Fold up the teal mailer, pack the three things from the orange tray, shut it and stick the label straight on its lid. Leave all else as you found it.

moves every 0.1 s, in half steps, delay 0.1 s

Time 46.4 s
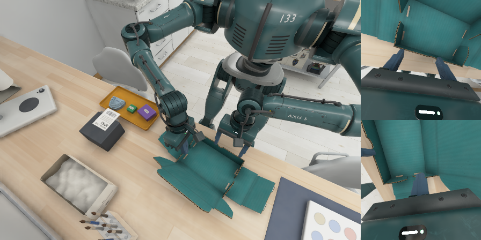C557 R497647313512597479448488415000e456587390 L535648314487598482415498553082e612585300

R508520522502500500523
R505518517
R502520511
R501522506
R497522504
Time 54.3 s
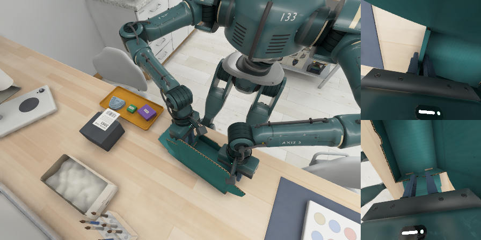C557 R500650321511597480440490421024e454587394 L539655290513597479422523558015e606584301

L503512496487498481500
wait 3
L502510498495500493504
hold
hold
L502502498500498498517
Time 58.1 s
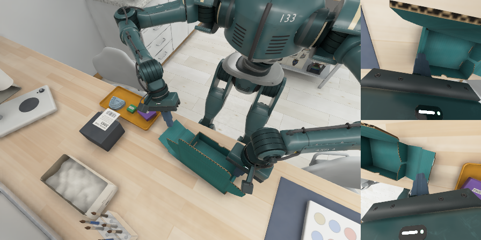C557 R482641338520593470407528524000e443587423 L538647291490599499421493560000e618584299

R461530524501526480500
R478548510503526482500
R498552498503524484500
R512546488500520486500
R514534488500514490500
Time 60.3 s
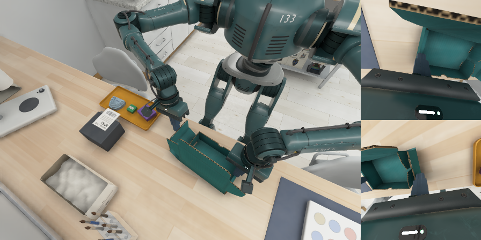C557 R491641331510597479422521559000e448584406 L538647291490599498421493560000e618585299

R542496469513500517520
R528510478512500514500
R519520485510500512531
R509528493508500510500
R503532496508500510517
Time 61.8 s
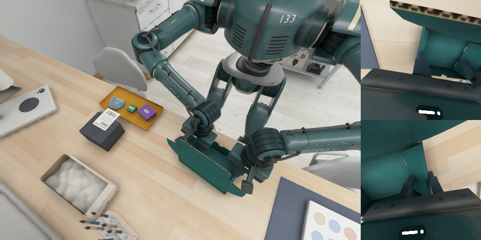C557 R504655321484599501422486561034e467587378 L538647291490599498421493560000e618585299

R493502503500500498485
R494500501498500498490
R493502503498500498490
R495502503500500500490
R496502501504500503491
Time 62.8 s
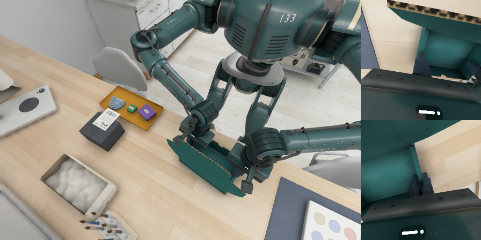C557 R502655323480598504423482560014e467586378 L538647291489599498421493560000e618584299

R500514500515500519497
hold
hold
hold
hold
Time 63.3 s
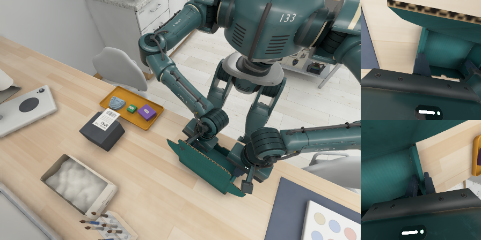C557 R501656323469594512426468559018e473586373 L538647291489599498421493560000e618584299

R500506500500500500518
R502496500495500493516
R503470494489500484500
R506454491482498477490
R505450493480498472500e457478539
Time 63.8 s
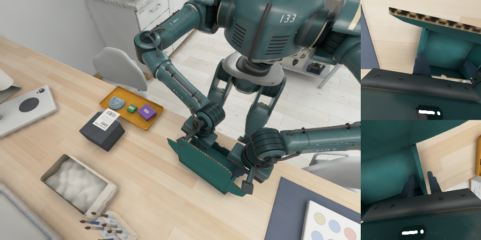C557 R502652322478597506423479560030e469585375 L538647291489599498421493560000e618584299

R503456496484500473487
R500474498493500484500
R500496498499500496485
R500506498502500500500
R498510500
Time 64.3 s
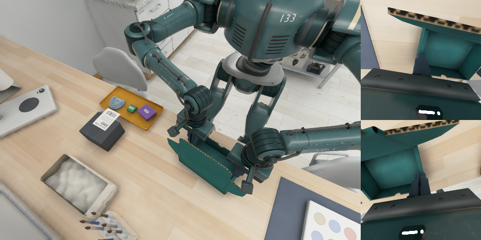C557 R503644322492600496421496561003e462582383 L538647291489599498421493560000e618584299

R498516500502500502500 L502518500497500493500
R498524498 L502522500492500488500
R500528498 L502526500490502486500
R498530498 L502530498490502486500
R498530500
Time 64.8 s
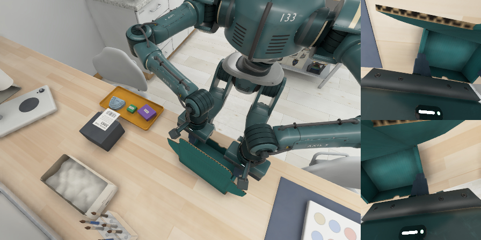C557 R503647322491600497421495561000e462584382 L538647291496600492421502561000e615583300

L502528498
R498516500 L502518498
R496506499 L502508500502498498500
R489504502500496500500 L499506508502494498500
R481504503500490500500 L495506515500492500500
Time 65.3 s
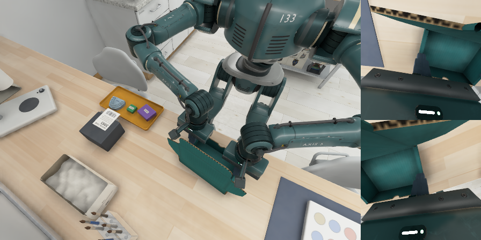C557 R503647322492600498421495561000e462584382 L538647291499600491420505560000e613583300

R475504506500488500500 L490506523500490500500
R472504507500488500500 L490506525500486500500
R473504505500488500500 L490506523500486500500
R477496506500490502500 L493500519500490500500
R488460508500494502500 L498474512502494498500
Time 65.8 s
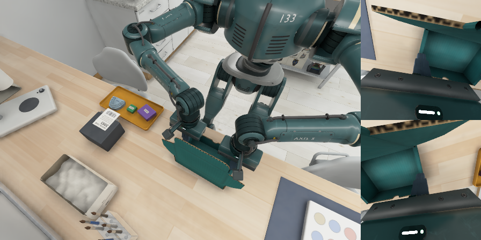C557 R497647323492600497415495552000e459584386 L536647297500600491414505551000e610583300

R496420511498496500510e490458512 L508446501e506468501
R485408526498498500506e480450531 L530442489e533466498
R466420543498500500513e469460551 L548454482498502502510e551474499
R446444556498500500500e462476568 L544470479494512509509
R432464565498500500522e457490586 L536482478491522517512
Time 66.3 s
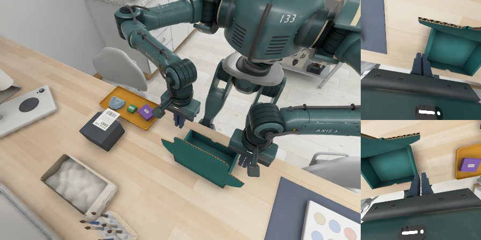C557 R491628331492600494413496550010e454575394 L542635295499600490414504551006e616577300

R427478571498500500500e459498594 L532490477488526520500
R427482571498500500517e467500596 L531492475488528520512
R425480568498500500500e475498595 L531492475488528520500
R425480568498500500516 L527492472488528520507
R425482570 L520492467488528520500
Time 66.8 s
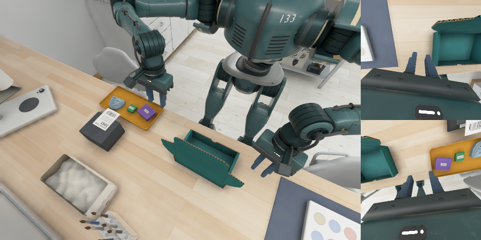C557 R473622348492599492413498550040e444573420 L550632289479596483428496570021e637577302

R425482570500500500516 L512494464486528520508
R425482570498500500500 L503496462486528520500
R425482570498500500516 L492498462488526520507
R425482570 L484502463488526520500
R425482568498500500516 L478504464488528520507
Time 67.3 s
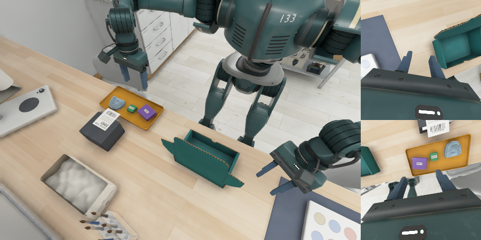C557 R450616370493599489413499549077e444576446 L552630278454587481452494588043e650581306

R425482568 L476504465488528520500
R430482565498502502500 L475504467488528520507
R458490541 L479502470488524520500
R487496514 L482502475491520517500
L489502482494516511500
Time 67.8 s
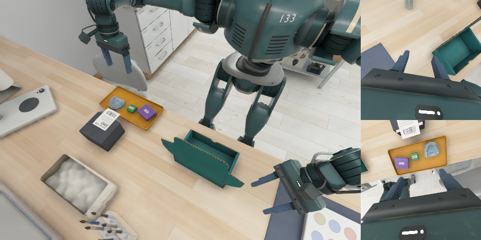C557 R435612385493599487413500550090e448579463 L546631270436575485475497597058e651587306

L492502488497510508500
L497500495497504504500
L498500500
hold
hold
hold
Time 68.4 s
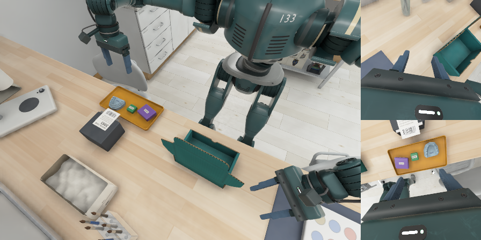C557 R435612384493599488413500550090e448579462 L544631267430571488483499599058e650589306

R481530495498498500500
R461560489498498502500
R453572488498498502500
R457570489495498503500
R457568489495498503500
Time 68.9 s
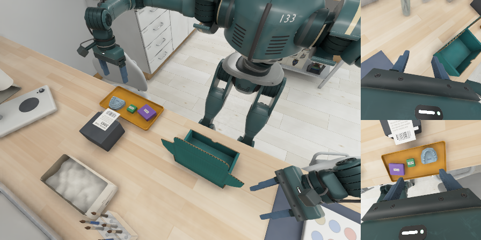C557 R427624382492599486413500549090e448580462 L544631267430571488483499599058e650589306

R457566490495498503500
R461562489
R467552490496498501500
R477536494
R486522498
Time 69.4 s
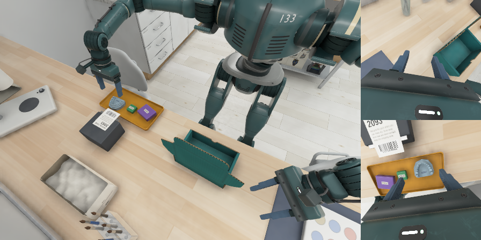C557 R418639380491598482412501547090e447583460 L544631267430571488483499598058e650589306

R494510499500500502500
hold
R500500500
hold
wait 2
R500520498
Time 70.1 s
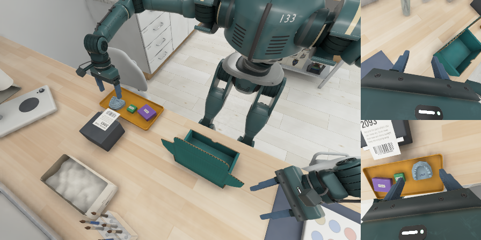C557 R416643379490598482412500547090e447583460 L544631267430571488483499598058e650589306

R500542498
R498550500e497500493
R498548500
R500540500
R500534500
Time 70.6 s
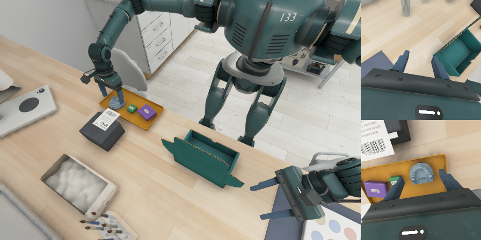C557 R416652379491598482412500547090e446583458 L544631267430571488483499599058e650588306

R500528500
R500526500
R500516500
R500506500
hold
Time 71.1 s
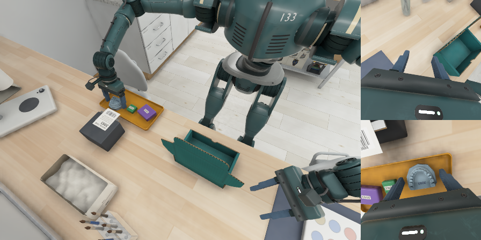C557 R416660379491598482412500547090e446585456 L544631267430571488483499599058e650588306

R500500500500500500467
hold
hold
hold
hold
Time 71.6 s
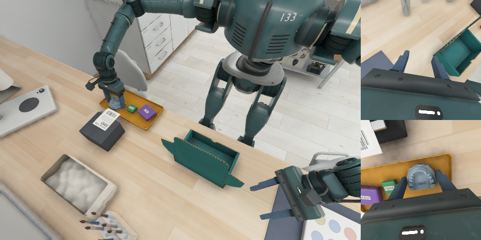C557 R416660379491598482412500547074e446585456 L544631267430571488483499599058e650588306

hold
R500492500
R500454500
R502412498
R514396492
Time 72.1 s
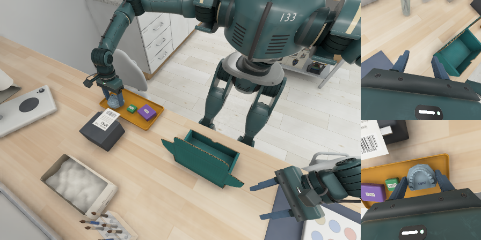C557 R416653379490598482412500547070e446584457 L544631267430571488483499599058e650588306

R529404483500502500500
R555434465
R578464449e491490470 Le500500498
R587486442e489490458
R589494442e488494451
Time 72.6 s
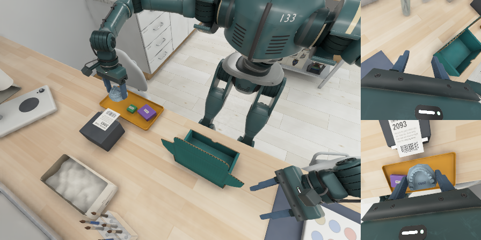C557 R429635370490598482412500548070e446581456 L544631267430571488483499598058e650588306

R591500443e490494443
R591502441e491492437
R591500441500502500500
R591500443
R591500443
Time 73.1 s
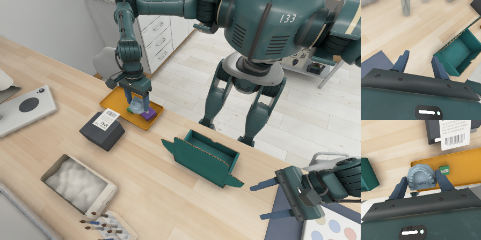C557 R454635354489598482413499548070e443579439 L544631267430571488483499598058e650588306

R591500441498500498500
R591498441e514494409
R591498443e520490408
R591498443e526490409
R591500443500502500500
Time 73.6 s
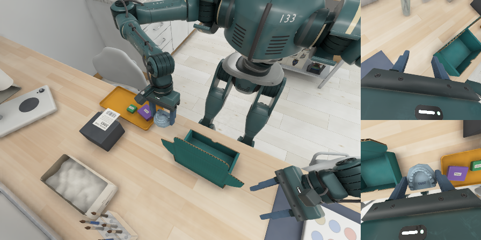C557 R479635338490598482413500549070e445578414 L544631267431571488483499598058e650588306

R591500443
R591500443
R591498443
R589500442e561494419
R584508435
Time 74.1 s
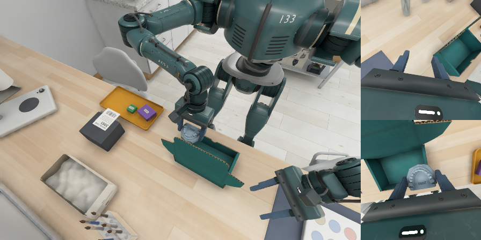C557 R504635322489598483413499550070e457578389 L544631267431571488483499598058e650588306

R573516429
R557526431
R538528435498502500500
R522522453
R511514471
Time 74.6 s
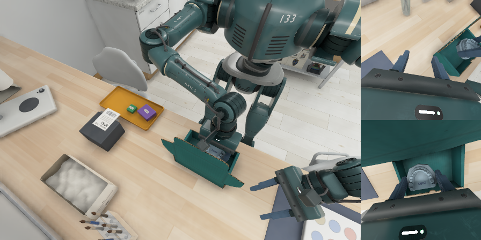C557 R520640304489598483414499551070e476581371 L544631267431571488483499598058e650588306

R502506486
hold
hold
hold
hold
R497504495
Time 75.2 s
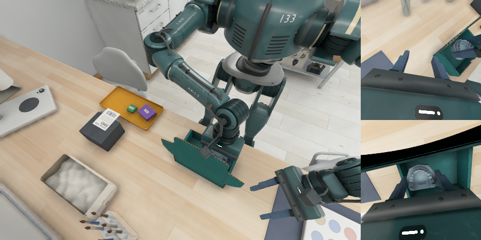C557 R521642301489598482414500550070e479582368 L544631267430571488483499599058e650588306

R495510491
R497530493
R498548498e502520500
R500558500e504526499
R500556500e507526497
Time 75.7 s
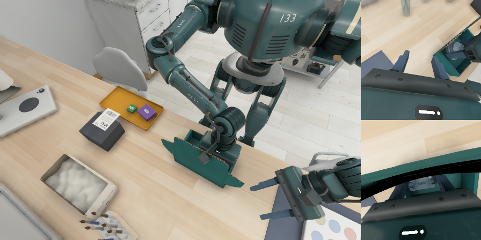C557 R520650300489598482414500550070e480585368 L544631267430571488483499598058e650588306

R500542500
R500524500
R500518500
R500518500500500500510
R500512500500500500508
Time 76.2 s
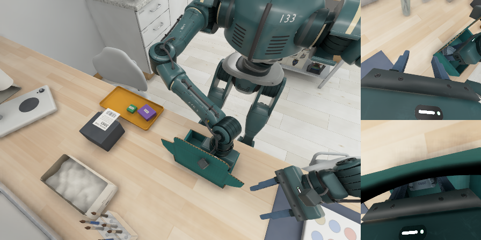C557 R520659300489598482414500550071e481590368 L544631267430571488483499599058e650588306

hold
hold
R500496500
R502474502
R501450504
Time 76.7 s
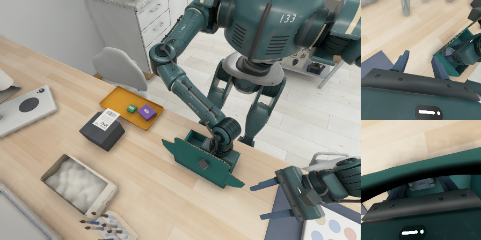C557 R520659300489598482414500550078e481591368 L544631267430571488483499598058e650588306

R503440507
R505440509
R508440512e494462501
R509440520500502498500
R497446530502510500500
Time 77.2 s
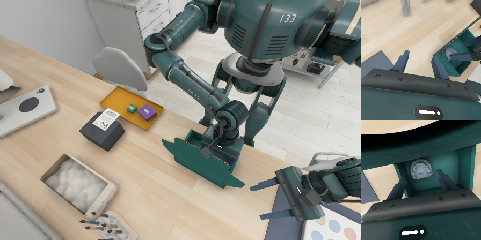C557 R521643302489598482414500550078e479583368 L544631267430571488483499599058e650588306

R481456537502520500500
R468470543500528500500
R457484547500534500500
R451492546500538500500
R449496546502538500500e464492532
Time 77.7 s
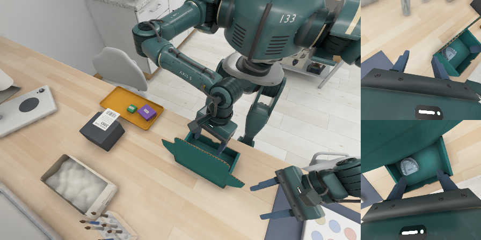C557 R514634314486598485428500570078e471577375 L544631267430571488483499599058e650588306

R449500546502536500500e463490536
R450502544500536500500
R450500544500538500500
R449500546502538500500
R449500546502536500500
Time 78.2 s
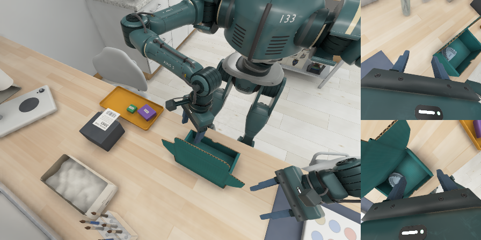C557 R500634326481598491457500590078e460576385 L544631267430571488483499599058e650588306

R449500546500536500500
R450500544500538500500
R450500544502538500500
R450500544502536500500e476496545
R449500546500536500500e475492552
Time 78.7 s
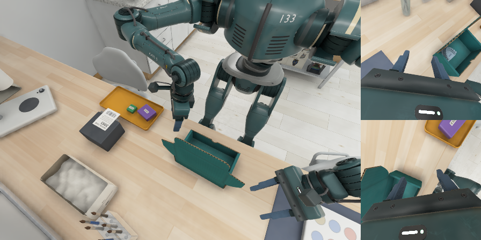C557 R486634339479598498492500600078e452577397 L544631267430571488483499599058e650588306

R449500546500538500500
R449502546502538500500
R450502544502536500500
R450502544500536500500
R448504544500538500500
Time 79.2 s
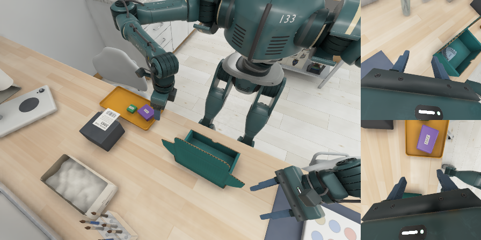C557 R473634352480598506527500596078e446577412 L544631267430571488483499599058e650588306

R448508544500538500500
R448516540500536500500
R451522536502536500500
R456528529502532500500
R466530522500528500500
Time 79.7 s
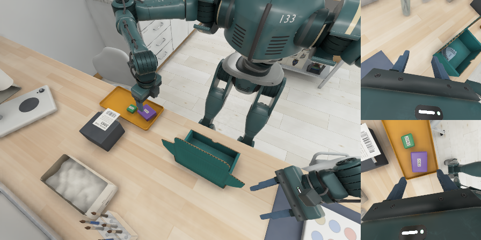C557 R460637362483598512556500583078e443580425 L544631267430571488483499599058e650588306

R475524516500520500500e499502516
R486514510500512500500
R493506503
hold
hold
